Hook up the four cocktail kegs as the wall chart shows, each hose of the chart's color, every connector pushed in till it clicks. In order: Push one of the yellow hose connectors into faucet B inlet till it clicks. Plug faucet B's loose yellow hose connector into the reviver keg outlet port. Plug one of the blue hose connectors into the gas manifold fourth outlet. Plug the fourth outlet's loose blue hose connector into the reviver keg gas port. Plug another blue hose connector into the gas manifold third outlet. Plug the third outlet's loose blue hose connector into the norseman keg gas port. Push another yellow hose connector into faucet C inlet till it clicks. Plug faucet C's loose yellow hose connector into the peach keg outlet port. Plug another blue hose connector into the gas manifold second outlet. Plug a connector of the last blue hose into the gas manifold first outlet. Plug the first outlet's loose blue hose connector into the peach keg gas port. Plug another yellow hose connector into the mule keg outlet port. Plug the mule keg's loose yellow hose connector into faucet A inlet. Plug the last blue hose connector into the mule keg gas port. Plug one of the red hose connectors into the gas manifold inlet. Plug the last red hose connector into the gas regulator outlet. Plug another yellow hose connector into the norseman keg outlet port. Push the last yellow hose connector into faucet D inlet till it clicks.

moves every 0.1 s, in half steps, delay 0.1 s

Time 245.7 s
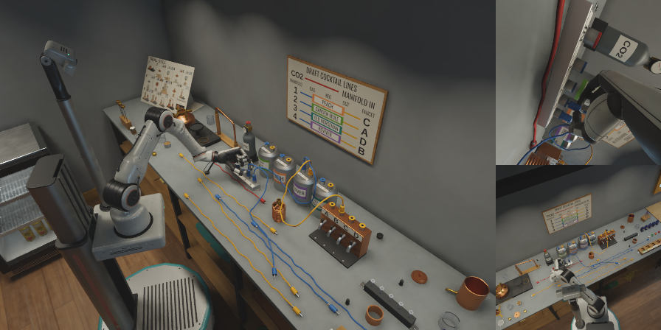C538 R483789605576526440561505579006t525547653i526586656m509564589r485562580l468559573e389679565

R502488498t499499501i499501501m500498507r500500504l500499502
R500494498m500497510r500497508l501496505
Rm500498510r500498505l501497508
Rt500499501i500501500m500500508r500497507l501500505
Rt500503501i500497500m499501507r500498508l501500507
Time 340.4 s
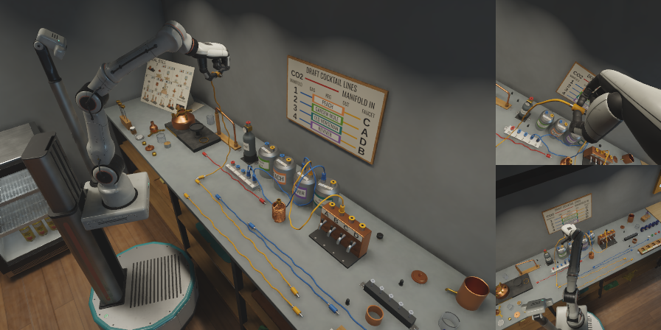C538 R462646577514597518578478559002t525550654i526582656m509564589r485561579l468560572e340641543

R549564436493500509500t502519492i504479487
R547564436493500509500t503521490i505477485
R547566436493500507500
R543564437493500507500
R540560443493502507500
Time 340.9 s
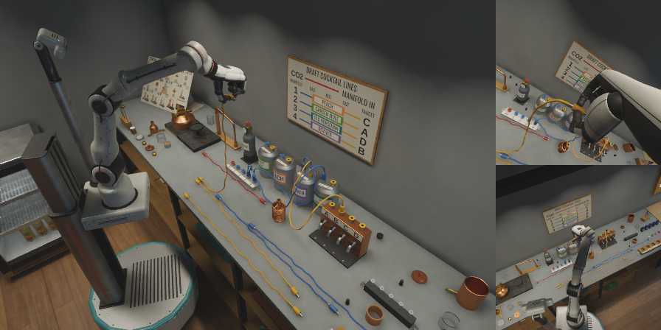C538 R475664559506599512579487560002t525550654i526582656m509564589r485561579l468560572e353644539

R536554448495502507500
R535552452494500505500
R531548454494500505500
R528540459494500505500
R524536463496500504500t502519491i505479486
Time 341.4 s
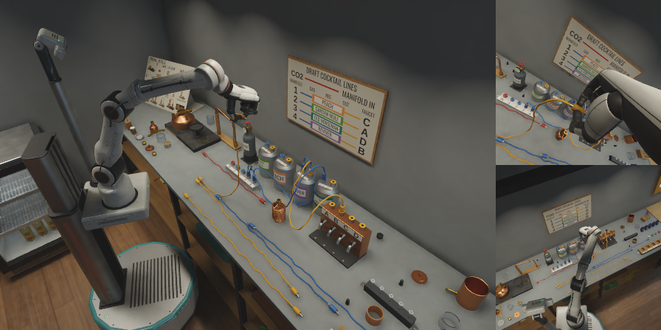C538 R485678546500600508579495560002t525550654i526582656m509564589r485561579l468560572e365649535

R521534469496500504500t501515494i504482489m500501499r500501499l501500499
R519530472t501511496i503486492m500501498r500501498
R515524474496500502500t500508497i501489493m500500499
R512518479t501509497i500488492m500500501r499500500l501500501
R510516485t501508497i501489493r500500501
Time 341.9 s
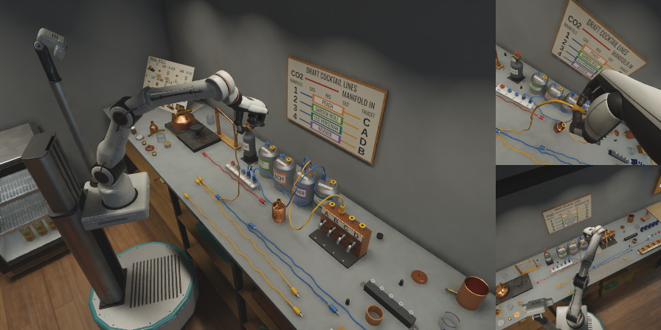C538 R490687538497600505579499561003t525549655i526582656m509564587r485562578l468560571e372653532

R507512489498502500500t501509497m500500501
R503508492
hold
hold
R498496500
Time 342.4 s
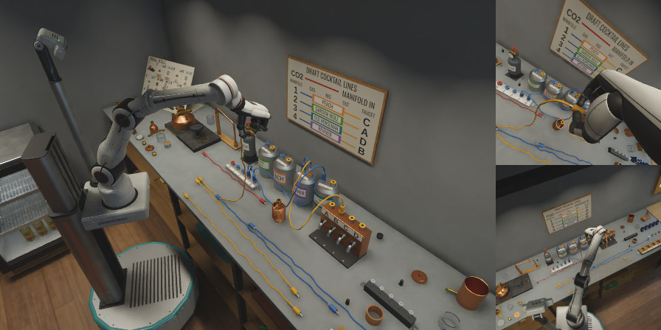C538 R492689536497600504580500560003t525549655i526582656m509564588r486562579l469560572e373654532

hold
hold
hold
hold
hold
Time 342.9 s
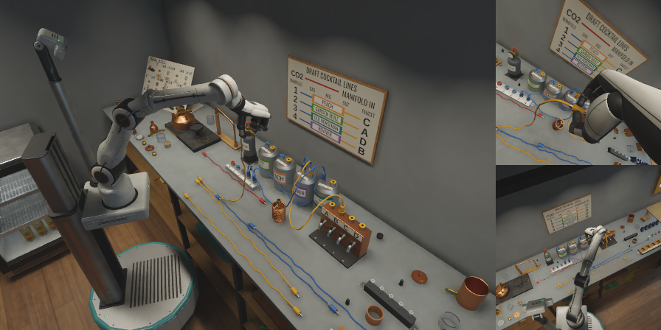C538 R492689536497600504580500560003t525549655i526582656m509564588r486562579l469560572e373654532

hold
R496498502
B500499500
R494498505 B501498500
R494498505 B501497500
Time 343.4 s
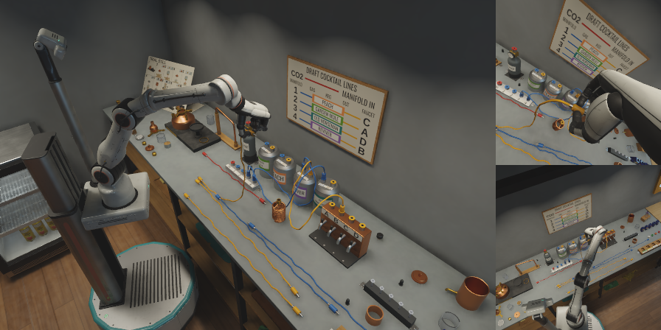C538 R491689537497600504580500560003t525549655i526582656m509564588r486562579l469560572e373654532

R494498505 B501496500
R493498507500498502500 B502496500
R491498509t501510495i502490494r500499500 B502496500
R493500511 B502495500
R489498509 B502494500
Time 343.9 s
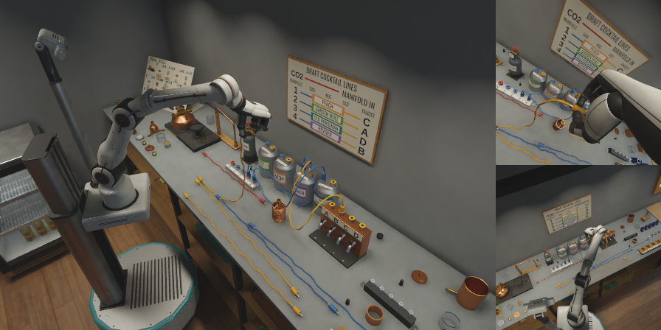C538 R492689537496600504579501561003t525549655i526582656m509564588r486561579l469560572e373653531

R489496507 B503494500
R489498511 B503493500
R490498515 B503492500
R487498513 B503492500
R486496516 B503491500
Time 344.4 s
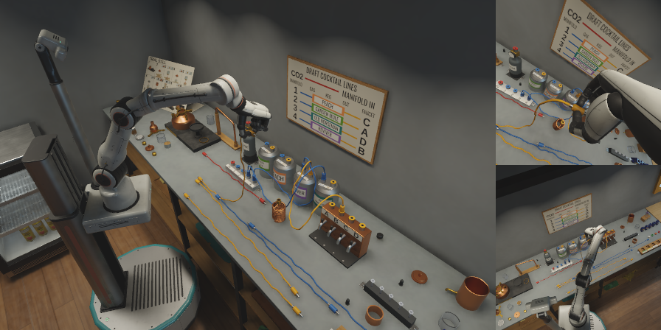C538 R492689536496600504579501561003t525549655i526582656m509564588r486561579l469560572e372651529

R486496518 B503491500
R486498518 B504490500
R486498518 B504490500
R486498518 B504489500
R484498518 B504489500
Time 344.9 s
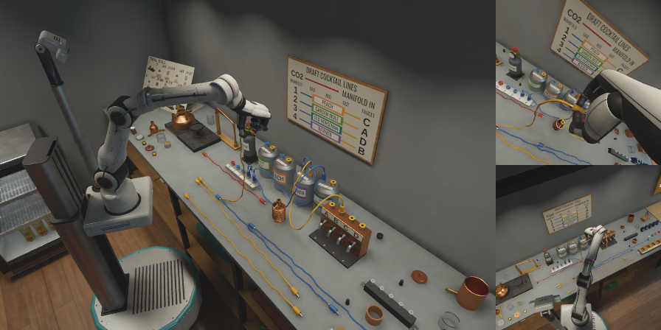C538 R492689536496600504579501561003t525549655i526582656m509564588r486561579l469560572e371649526

R482498520 B505489500
R482498522 B505488500
R482498522 B505487500
R482496520 B505487500
R480498522 B505487500
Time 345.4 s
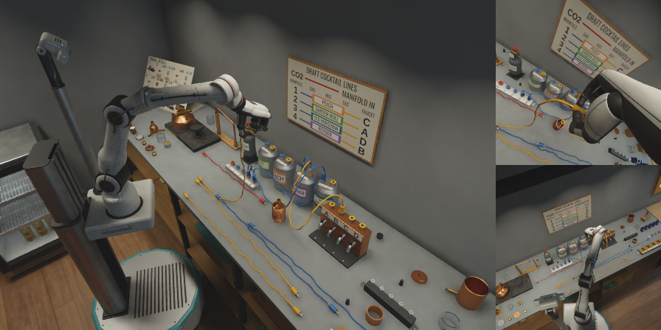C538 R492689536496600504580501561003t525549655i526582656m509564588r486561579l469560572e370646522

R481498524 B505487500
R481498524 B506486500
R481496524 B506485500
R481498524 B506485500
R479498525 B506485500
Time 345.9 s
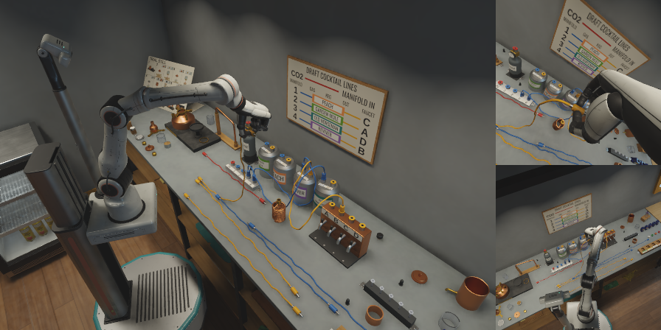C538 R492689536496600504579501561003t525549655i526582656m509564588r486561579l469560572e369644517

R479496527 B506485500
R481498526 B506485500
R479498527 B506485500
R479498527 B506484500
R479498529 B506484500
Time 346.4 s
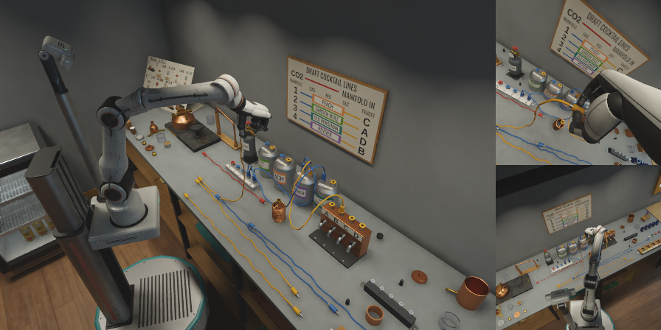C538 R492689536496600504580501561003t525549655i526582656m509564588r486561579l469560572e368642512

R479498527 B506484500
R479498527 B506484500
R479496527 B506484500
R479498527 B506484500
R479498529 B507483500
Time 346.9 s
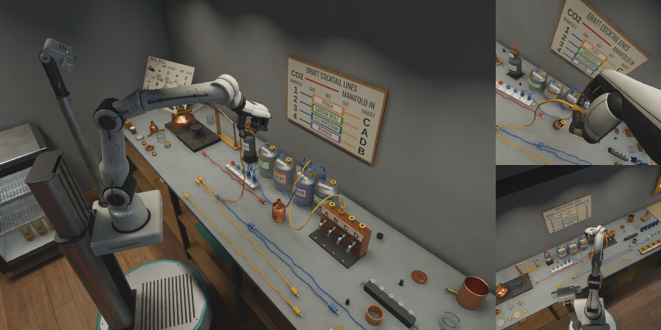C538 R492689536496600504580501561003t525549655i526582656m509564588r486561579l469560572e368641505

R477498529i502491495 B507483500
R479498527 B507483500
R479498527502500500500t500510495 B506484500
R479498527 B506484500
R477496529 B506484500
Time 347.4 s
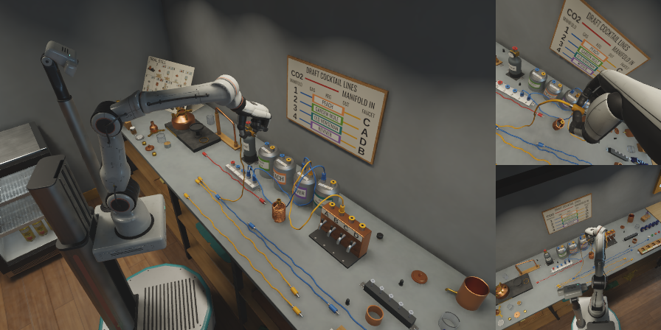C538 R492689536496600504580500561003t525549654i526582656m509564588r486561579l469560572e369640497

R479498527t501510496 B506484500
R479500529 B506484500
R481498524t501511495i502489494 B506485500
R479498527t501510496i502490495 B506485500
R483498524t501511495i502489494 B506485500
